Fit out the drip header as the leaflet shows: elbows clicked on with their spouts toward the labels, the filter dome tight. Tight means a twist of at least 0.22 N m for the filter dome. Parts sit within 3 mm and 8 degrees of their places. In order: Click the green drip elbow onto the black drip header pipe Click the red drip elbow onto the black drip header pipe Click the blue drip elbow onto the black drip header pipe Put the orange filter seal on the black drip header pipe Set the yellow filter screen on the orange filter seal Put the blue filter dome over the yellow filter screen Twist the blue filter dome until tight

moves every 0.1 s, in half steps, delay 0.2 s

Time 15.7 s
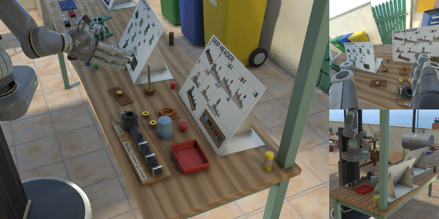C536 R450646547568536564556531423152t500408676i530590678m500590678r470590678e334568549

hold
B495500503
B482500512
B467499523
B455499531
R494498501 B450499533
B452499532
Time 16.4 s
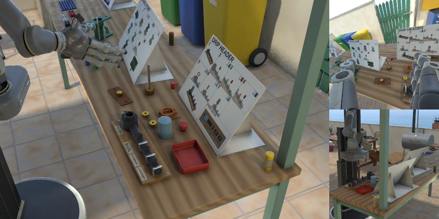C536 R440646552564536568560531426152t500408676i530590678m500590678r470590678e327568549

B461499528
B475499518
R506502499
hold
hold
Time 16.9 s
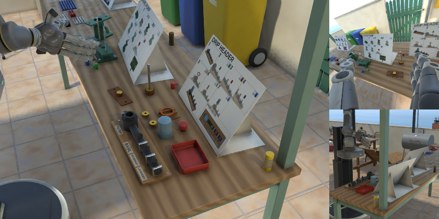C536 R417646562558536573567530432152t500408676i530590678m500590678r470590678e303568547

hold
hold
Ri500504499r500504499
Ri500514494r500514494
Ri500522488r500522488
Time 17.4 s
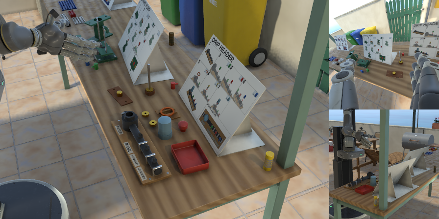C536 R418646561558536573567530432152t500408676i530590678m500590678r470590678e303568547

Ri500522487r500522487
Ri500516489r500516489
Ri500514489r500514489
Ri500510492r500510492
hold
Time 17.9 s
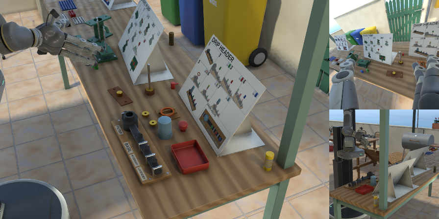C536 R419646561558536573567531432152t500407676i530616664m500590678r470616664e304568547

Rt500502500m500499500
R507510511498498500500t500503501m500496501
R515522527496494499500t500501500m500499500
R527540551491488498500t500504500m500496500
R536556569489484497500t500506499m500495499
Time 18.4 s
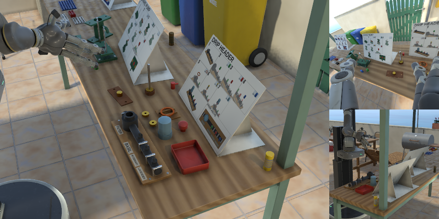C536 R419648563557537574568530433152t500409676i530625657m500588679r470625657e304568547

R537562581487482497500t500511499m500489499
R532566587485482498500t500510499m500489499
R521566592486482495500t500510500m500489500
R514566596486482495500t500508500m500488500
R506564596486484495500t500506500m500487500
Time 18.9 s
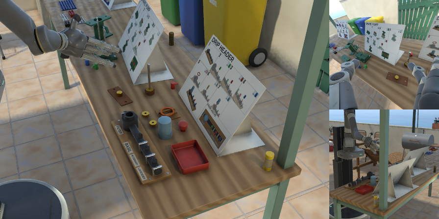C536 R428662581547543577578522441135t500419676i530625657m500577678r470625657e321569542

R498562598486484495500t500506500m500488500
R492562597486484493500t500507500m500488500
R485562597486484493500t500508500m500488500
R476564593486484493500t500509500m500488500
R467564591488484493500t500509500m500488500
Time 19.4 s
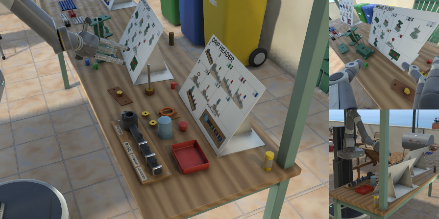C536 R428682610534552578589510455105t500430676i530625657m500558678r470625657e338573543

R458564585488484493500t500509500m500488500
R448564579488484493500t500509500m500488500
R444564572488484493500t500510500m500488500
R445564568490486492500t500510500m500495500
R460560547492490494500t500509500m500495500
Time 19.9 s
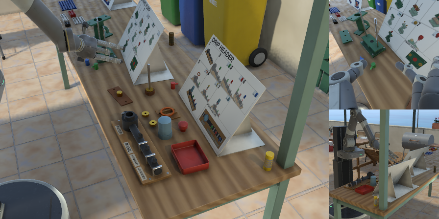C536 R417700634525559577595500469076t500442676i530625657m500541678r470625657e350578550

R480554519t500511500m500496500
R496536501t500512500
R500514498t500512500
Rt500503500m500498500
Rt500506498i500498502m500489497r500498502
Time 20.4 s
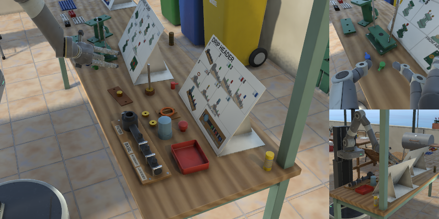C536 R410713642523561576597495475054t500456676i530625657m500533678r470625657e360584558

Rt500505499i500500499m500500501r500500499
Rt500507499i500499501m500493499r500499501
R500500500t500503500i500501499m500506501r500501499
R502508508i500504497r500504497
R502522518i500503497r500503497
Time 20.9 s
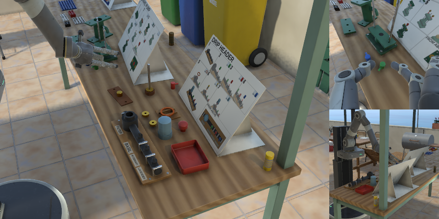C536 R410713642523561576597495475042t500464675i530622659m500529678r470622659e360584558

R501534520i500501499r500501499
R502536516e533526514
R502534510
R500534502
R498524500
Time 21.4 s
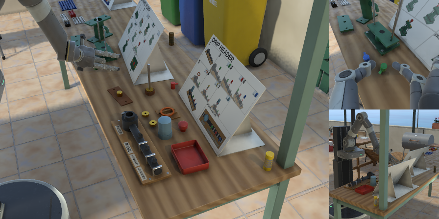C536 R411721647523561576597495475044t500465675i530625657m500533678r470625657e366589561

hold
hold
Rm500499500
Rt500509500m500491500
Rt500511500m500489500
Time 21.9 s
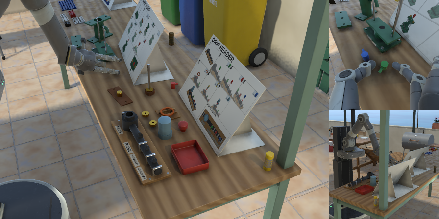C536 R411725647523561576597495475045t500465675i530625657m500533678r470625657e370592563

Rt500511500m500489500
Rt500511500m500489500
Rt500501500m500499500
Rt500506498i500497502m500490496r500497502
Rt500513495i500494505m500479491r500494505
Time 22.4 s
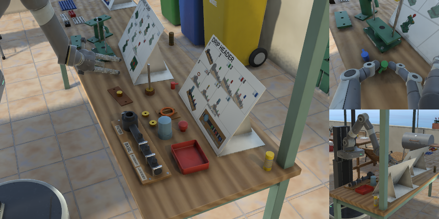C536 R411725647523561576597495475019t500477675i530625657m500519678r470625657e369592563

Rt500522492i500493506m500468485r500493506
Ri500492506m500471487r500492506
Rt500520492i500492506r500492506
Ri500492506m500471486r500492506
Rt500518492i500492505r500492505
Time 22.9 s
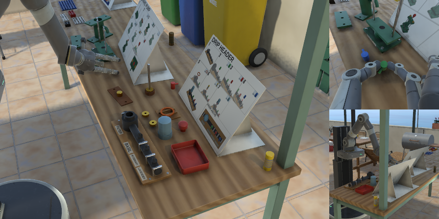C536 R411725647523561576597495475013t500480675i530616664m500517677r470616664e369592563

Ri500492505r500492505
R501482498i500492505r500492505
R501458496i500492505r500492505
R510438473500502500500i500492504r500492505
R523432443500504500500
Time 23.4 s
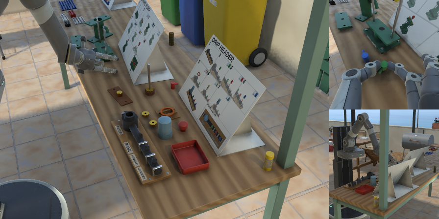C536 R411722647523561576597495475013t500480675i530605672m500516677r470605671e368591563

R536448414500506502500
R544474396500508502500i500496501r500499500
R547488391500508500500e491492449
R548490389500508500500
R546490387500508500500r500498501
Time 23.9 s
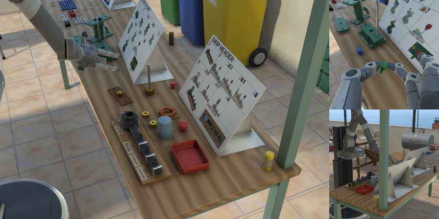C536 R419709626527562574595495469013t500480675i530596676m500516677r470598675e357581551

R546492389500508500500
R546492389500508500500
R546490389500508500500
R546490389500510500500
R547492391500510500500
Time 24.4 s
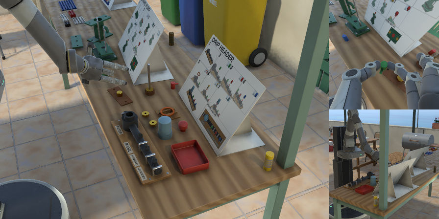C536 R432706595533561572592495462013t500480675i530594676m500516677r470596676e356581539

R547490391500508502500
R546490389500508500500
R546490389500508500500
R546490389500508500500
R546490389500510500500
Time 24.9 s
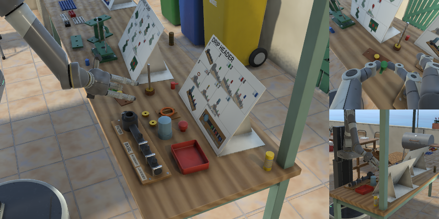C536 R444703564539561569589495454013t500480675i530594676m500516677r470596676e358583530

R546490389500510500500
R547490391500508498500
R546490389500510498500
R545490392500510500500
R544490390500510500500
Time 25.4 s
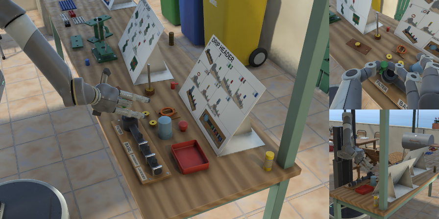C536 R457701533544561566585495448013t500480675i530594676m500516677r470596676e363589520

R545492392500510500500
R544494396500508500500
R531512426500506498500
R516536465
R504534493
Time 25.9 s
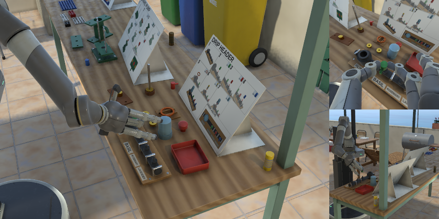C536 R469699504549561562581496441013t500480675i530594676m500516677r470596676e369599509

hold
R498500500
R500498500
hold
hold
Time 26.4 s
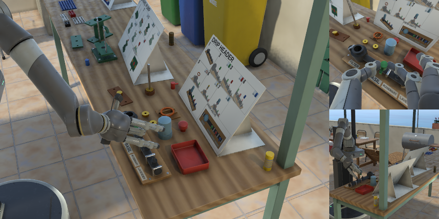C536 R470704502550561562580495440013t500480675i530594676m500516677r470596676e371603505

R502504510498510500500
R505510519499520502500
R504514524499520502500
R503516520498516500500
R500518508498510500500
R499518502
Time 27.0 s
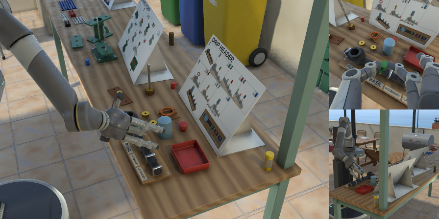C536 R472706505555562555573495432013t500480675i530594676m500516677r470596676e370600509

R500520500
R500520500
R500512500
hold
hold
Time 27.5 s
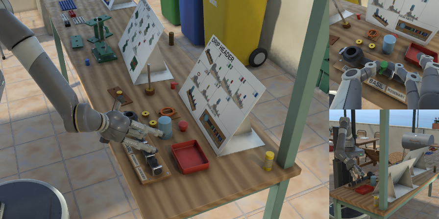C536 R472710506558562553570495429013t500480675i530594676m500516677r470596676e371600509

R500500500
R500494500
R502494500
hold
hold
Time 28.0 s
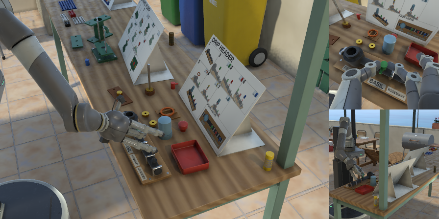C536 R472710506557563552570495429013t500480675i530594676m500516677r470596676e371600510

Rt500510496m500485494
Rt500501500m500499500
Rt500499500m500501500
Rt500498500m500503500
Rt500497499m500504499
Rt500492500i500509496m500509500r500508496
Rt500486500i500519490m500512501r500516490
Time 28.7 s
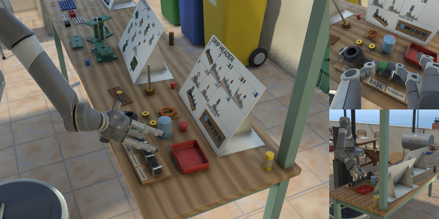C536 R472710506558563552570495429019t500477675i530594676m500519677r470596676e371600510

R498500500t500490500i500518490m500511501r500517490
Rt500494501i500516490r500516489
Ri500513491r500514490
Ri500511492r500510492
Ri500507494r500507494
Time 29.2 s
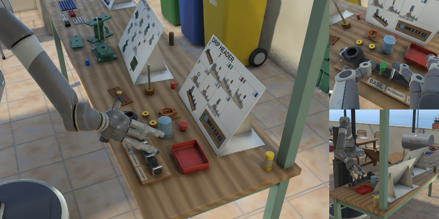C536 R472710506558563552570495429043t500465676i530615665m500531678r470615665e371600510

hold
Rr500503497
Ri500504496
R500488500r500504496
R500464500i500505496
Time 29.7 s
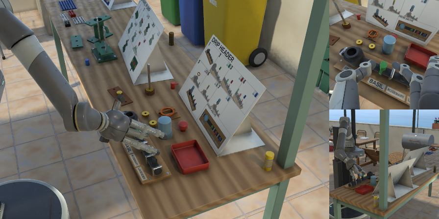C536 R472710506558563552570495429044t500465676i530621661m500532678r470622660e371600510

R500446500r500504496
R500442500
R500456500i500501499
hold
R500496500
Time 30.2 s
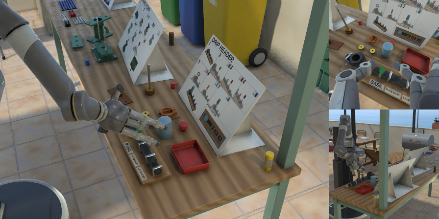C536 R472698506558563552570495429044t500465676i530625657m500532678r470622660e367595513

hold
hold
B504500499
B514500494
B528500489
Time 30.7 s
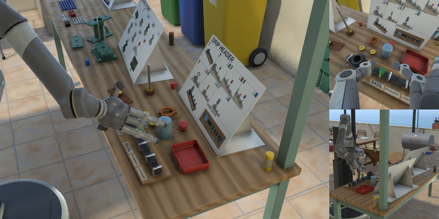C536 R472697506558563552570495429044t500465676i530625657m500532678r470622660e366594513

B542500489
B551500486
B556500482
B557500480
B552500481
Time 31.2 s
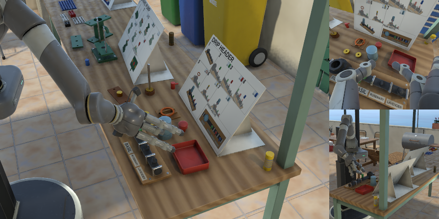C536 R489697496561563548565495424044t500465676i530625657m500532678r470622660e381594511

B544501484
B532501489
B517501493
hold
hold
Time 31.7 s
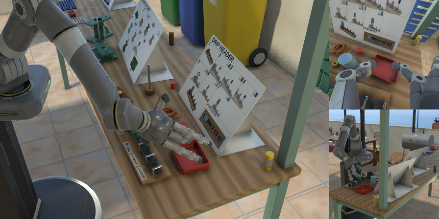C536 R509698486564563544560495420044t500465676i530625657m500532678r470622660e405594508

hold
hold
hold
hold
hold
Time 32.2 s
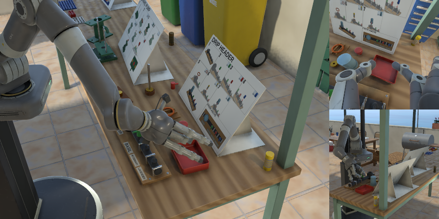C536 R509697486564563544560495420044t500465676i530625657m500532678r470622660e406594508

hold
hold
hold
R500476502 B500500500
R504456509499502502500
R514454540494508508500
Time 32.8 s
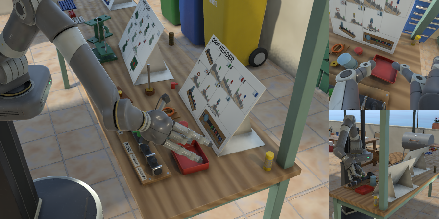C536 R509697486564563544559495420044t500465676i530625657m500532678r470622660e406594508

R529466573489512515500
R541488597486516520500
R541510605485518522500
R535518605487518522500
R527516605489518521500
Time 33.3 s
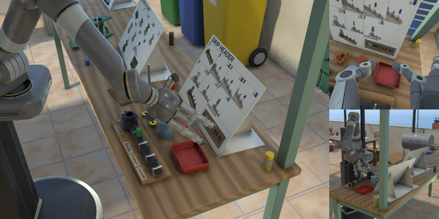C536 R515689500561571534553496415044t500465676i530625657m500532678r470622660e404586523

R518514605488518519500
R512516604488516519500
R506516606490514519500
R503516609490514519500
R499516612491514521500
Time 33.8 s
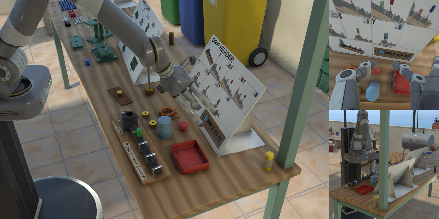C536 R521694528550585517539496408044t500465676i530625657m500532678r470622660e407584545

R498516614491516523500
R494518615493516522500
R490518614493516522500
R481518610493516522500
R472520610493516522500
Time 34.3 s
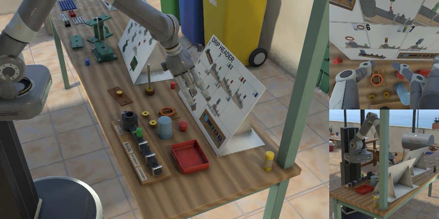C536 R520698558534594505526496404044t500465676i530625657m500532678r470622660e410589569

R465520606496516524500
R460520603498516523500
R457520598498516523500e504540557
R458522593498514523500
R468530570501510518500
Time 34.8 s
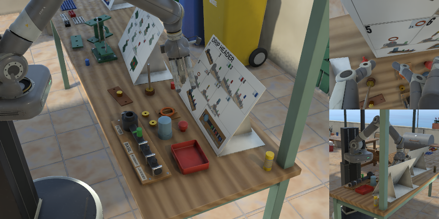C536 R512703588513599497511495401044t500465676i530625657m500532678r470622660e411599588

R484542533
R495536505501502504500
R498518500
hold
hold
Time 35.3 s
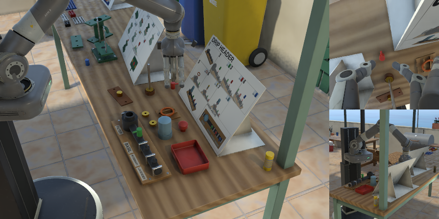C536 R505712602500600495503495400044t500465676i530625657m500532678r470622660e413607597

hold
hold
hold
R500514500500498500500
R500530500
